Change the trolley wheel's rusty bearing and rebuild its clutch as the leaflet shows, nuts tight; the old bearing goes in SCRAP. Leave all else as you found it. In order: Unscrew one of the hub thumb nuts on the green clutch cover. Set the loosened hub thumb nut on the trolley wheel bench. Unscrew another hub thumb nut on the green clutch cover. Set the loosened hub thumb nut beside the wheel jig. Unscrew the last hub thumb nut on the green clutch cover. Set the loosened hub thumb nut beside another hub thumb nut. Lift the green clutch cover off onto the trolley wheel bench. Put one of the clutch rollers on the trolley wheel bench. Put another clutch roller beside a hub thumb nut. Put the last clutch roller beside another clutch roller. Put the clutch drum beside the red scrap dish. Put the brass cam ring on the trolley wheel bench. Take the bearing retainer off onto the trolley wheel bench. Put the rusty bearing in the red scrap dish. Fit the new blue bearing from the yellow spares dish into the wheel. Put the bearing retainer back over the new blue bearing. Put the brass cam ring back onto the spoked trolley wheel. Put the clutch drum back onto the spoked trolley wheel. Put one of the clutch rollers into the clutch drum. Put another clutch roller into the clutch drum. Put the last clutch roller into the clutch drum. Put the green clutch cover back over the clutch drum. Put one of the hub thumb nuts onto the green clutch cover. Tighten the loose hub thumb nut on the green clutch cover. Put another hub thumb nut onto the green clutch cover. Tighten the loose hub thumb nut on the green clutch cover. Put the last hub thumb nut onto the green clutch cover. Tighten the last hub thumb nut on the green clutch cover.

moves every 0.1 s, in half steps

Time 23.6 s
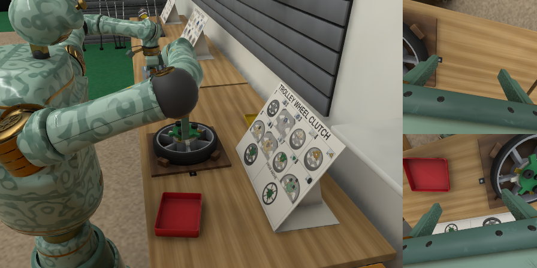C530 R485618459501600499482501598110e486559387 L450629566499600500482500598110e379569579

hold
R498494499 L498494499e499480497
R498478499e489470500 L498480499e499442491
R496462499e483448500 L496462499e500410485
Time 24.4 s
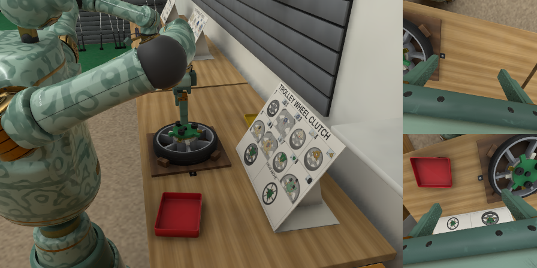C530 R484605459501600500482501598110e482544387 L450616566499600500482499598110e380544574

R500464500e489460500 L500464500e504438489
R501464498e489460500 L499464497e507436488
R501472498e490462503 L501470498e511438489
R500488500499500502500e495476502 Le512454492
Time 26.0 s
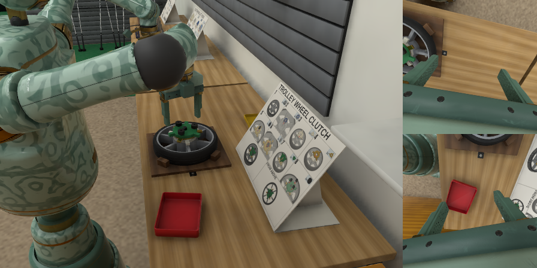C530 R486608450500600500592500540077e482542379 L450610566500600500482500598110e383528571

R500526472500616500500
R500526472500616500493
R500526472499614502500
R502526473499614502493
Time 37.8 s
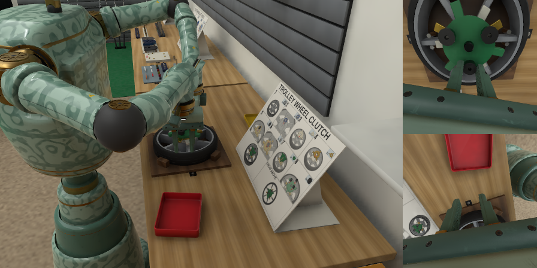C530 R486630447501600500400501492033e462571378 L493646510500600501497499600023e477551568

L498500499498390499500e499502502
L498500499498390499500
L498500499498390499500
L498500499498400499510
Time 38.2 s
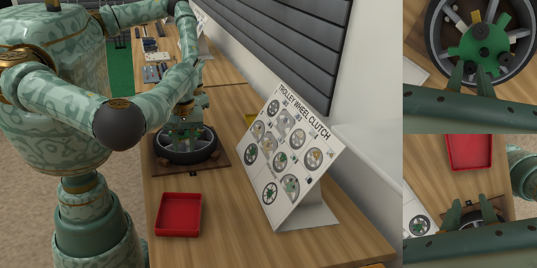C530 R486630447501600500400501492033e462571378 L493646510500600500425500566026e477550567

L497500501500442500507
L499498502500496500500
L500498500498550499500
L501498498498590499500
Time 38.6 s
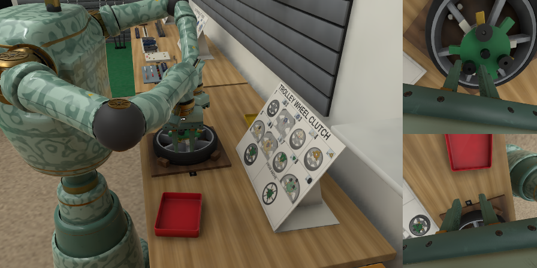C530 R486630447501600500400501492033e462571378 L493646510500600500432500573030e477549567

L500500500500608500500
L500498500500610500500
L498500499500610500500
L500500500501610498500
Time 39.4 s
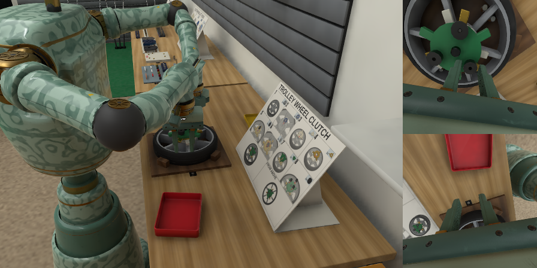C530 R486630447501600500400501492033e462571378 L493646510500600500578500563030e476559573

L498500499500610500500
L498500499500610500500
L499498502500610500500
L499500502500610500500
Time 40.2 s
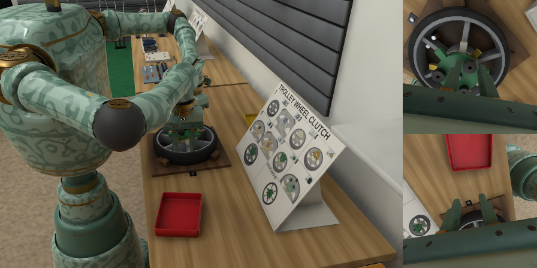C530 R486630447501600500400501492033e462571378 L493646510500600500557500418030e475568576

L500500500500610500500
L500500500500610500500e499510504
L498500499500610500500
L500498500500610500500
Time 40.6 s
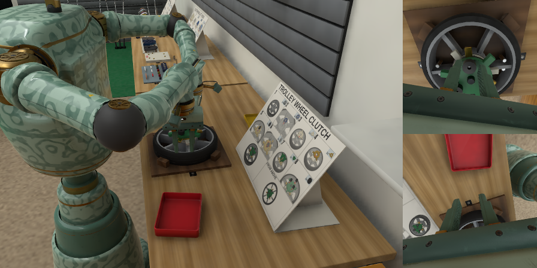C530 R486630447501600500400501492033e462571378 L493646510500600500478500402030e475571577

L500498500500610500500
L500500500500610500500
L500500500500610500500
L500500500500604500470
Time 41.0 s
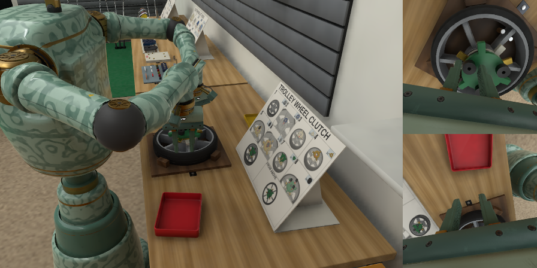C530 R486630447501600500400501492033e462571378 L493646510499600500414500449028e474575577

L498498499498568499500
L498500499498530499500
hold
hold
hold
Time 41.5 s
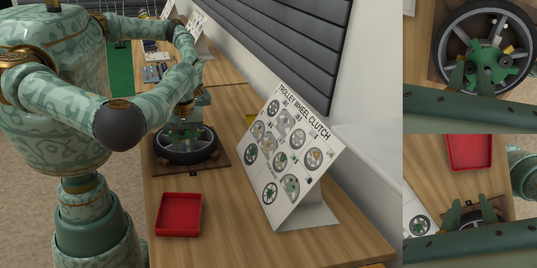C530 R486630447501600500400501492033e462571378 L493646510500600500405500470022e473576578

L497498501500454500500
L497498501500406500500
L497500501500388500500
L498500499500388500500
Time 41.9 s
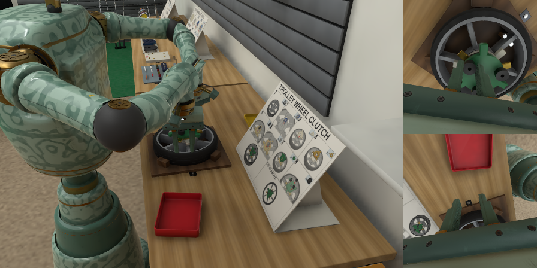C530 R486630447501600500400501492033e462571378 L493646510500600500434500425022e474574578

L496500499500388500500e505478493
L496500499499388502500
L496500499499388502500
L496500499499386502500
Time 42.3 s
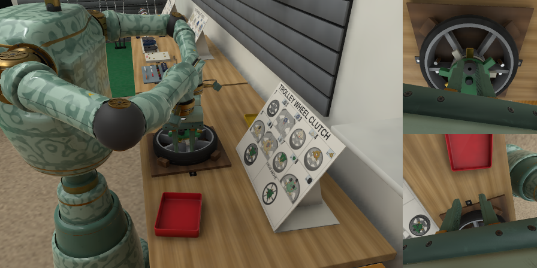C530 R486630447501600500400501492033e462571378 L493646510501600500511500401022e475570577

L496500499499388502500
L496500499499388502500
L496500499499388502500
L497500497498386499500
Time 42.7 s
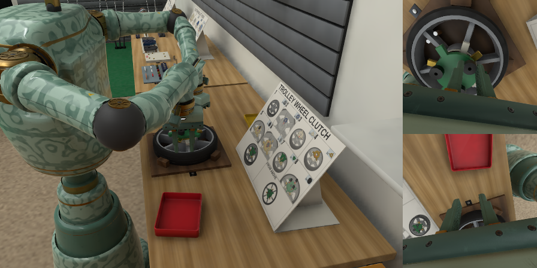C530 R486630447501600500400501492033e462571378 L493646510500600500581500442022e475566576

L497500497498388499500e505476493
L497500497497386501500
L497500497499386502500
L497500497500386500500
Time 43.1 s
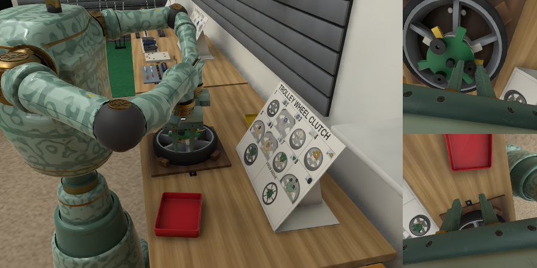C530 R486630447501600500400501492033e462571378 L493646510500600500599500511022e476562574

L499500497500386500500
L499500497498388499500
L499500497498388499500
L499500497498388499500
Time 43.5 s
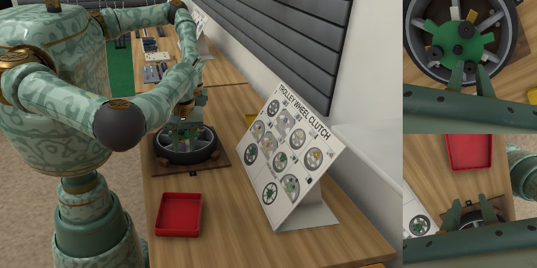C530 R486630447501600500400501492033e462571378 L493646510500600501549499587022e477557572

L499500497498388499500
L499500497498386499500
L498500499500388500500
L500500500500388500500
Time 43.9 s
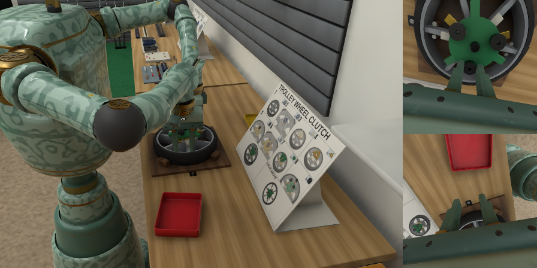C530 R486630447501600500400501492033e462571378 L493646510500600500479500598022e477553569

L500500500498388499500
L500500500498396499510
L499500502500440500508
L499500502500494500500
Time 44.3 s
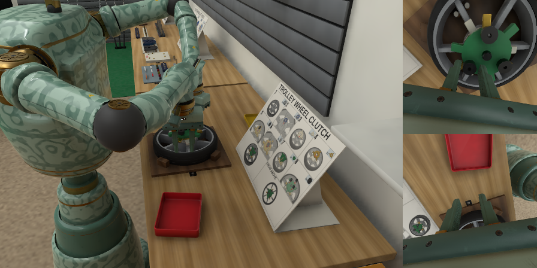C530 R486630447501600500400501492033e462571378 L493646510500600500416499554030e477549567

L498498499500550500500
L498498499498590499500
L500500500498608499500
L500500500500612500500
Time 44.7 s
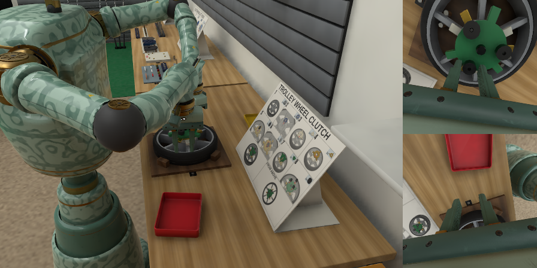C530 R486630447501600500400501492033e462571378 L493646510500600500457500590030e477553570

L500500500500610500500
L500498500500610500500e498518510
L500498500501610498500
L498500499501610498500
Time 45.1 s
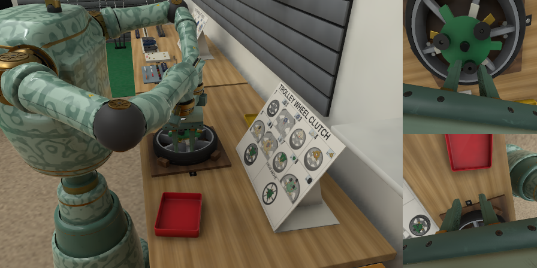C530 R486630447501600500400501492033e462571378 L493646510500600500537500593030e477557572

L498500499500610500500
L500500500502612501500
L500500500500610500500
L498500499500610500500
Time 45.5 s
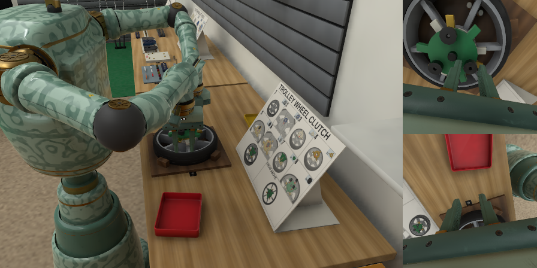C530 R486630447501600500400501492033e462571378 L493646510500600500593500537030e476562574

L498498499500610500500
L500498500501610498500e498510506
L500500500501610498500
L500500500500610500500
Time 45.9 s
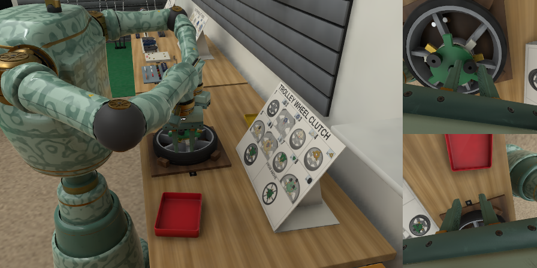C530 R486630447501600500400501492033e462571378 L493646510500600500590500456030e476565575

L500500500500610500500
L500498500500610500500
L498498499501610498500
L498500499501610498500
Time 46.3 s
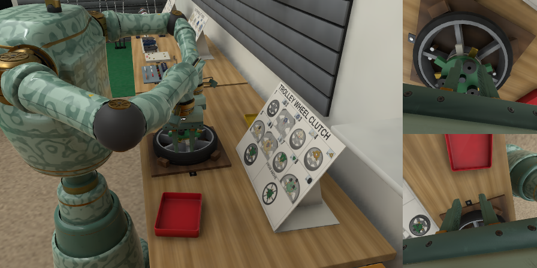C530 R486630447501600500400501492033e462571378 L493646510500600500529500404030e475569576

L500500500500610500500
L499500502500610500500
L499500502500608500500
L500498500500610500500
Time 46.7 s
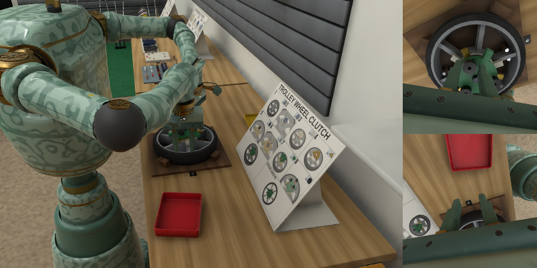C530 R486630447501600500400501492033e462571378 L493646510500600500450500413030e474573577

L500498500500610500500
L498500499501604498470e497510501
L498500499501568498500
L498500499500530500500
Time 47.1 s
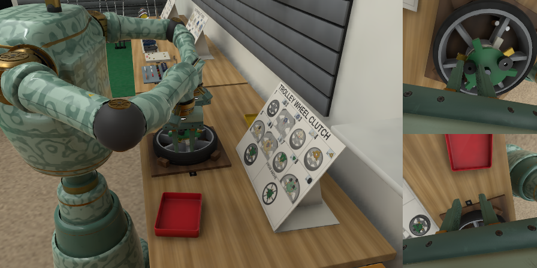C530 R486630447501600500400501492033e462571378 L493646510500600500406500466024e473576578

hold
hold
L498500499500454500500
L498500499500408500500
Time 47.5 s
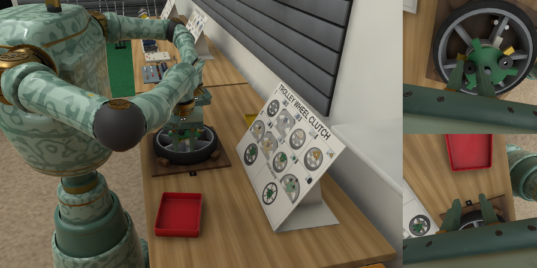C530 R486630447501600500400501492033e462571378 L493646510500600500406500466024e474575578

L498500499500388500500
L498500499498388499500
L498500499498388499500
L498500499499388502500
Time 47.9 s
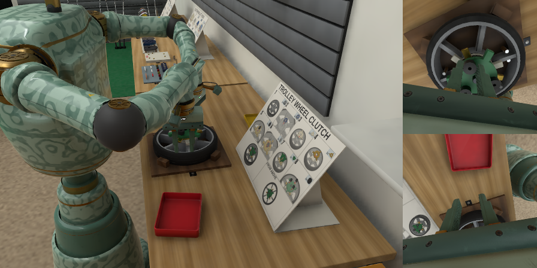C530 R486630447501600500400501492033e462571378 L493646510501600500470501405024e474572577

L496500499499388502500
L496500499498388499500
L496500499498388499500
L496500499497388501500
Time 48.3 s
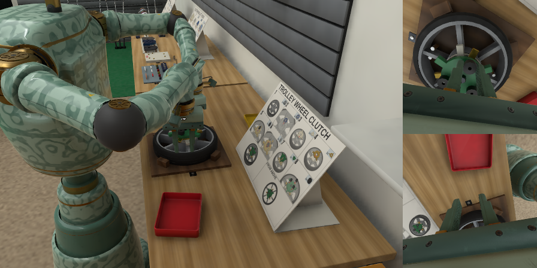C530 R486630447501600500400501492033e462571378 L493646510500600501551500414024e475568576

L496500499497388501500
L497500497498388499500e504478491
L497500497498388499500
L497500497498388499500
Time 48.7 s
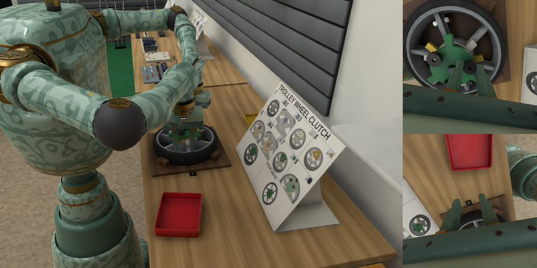C530 R486630447501600500400501492033e462571378 L493646510500600501598500480024e476564575

L497500497498386499500
L499500497498388499500
L499500497498388499500
L499500497500388500500
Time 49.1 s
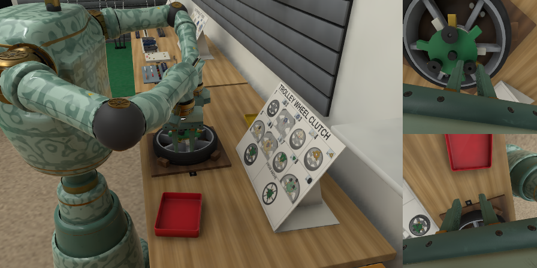C530 R486630447501600500400501492033e462571378 L493646510500600500580500559024e476560573

L499500497500388500500
L498500499498388499500e503474488
L498500499498388499500
L498500499500388500500
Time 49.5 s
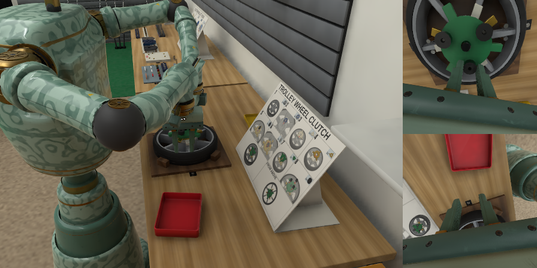C530 R486630447501600500400501492033e462571378 L493645510500600500510500599024e477555571

L498500499500386500500
L498500499500386500500
L498500499498388499500
L498500499498396499510
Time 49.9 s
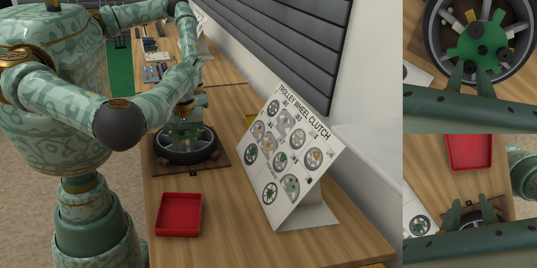C530 R486630447501600500400501492033e462571378 L493645510500600500432500574024e477550568

L497500501500440500506
L500500500500494500500
L500500500500548500500
L500498500498584499500
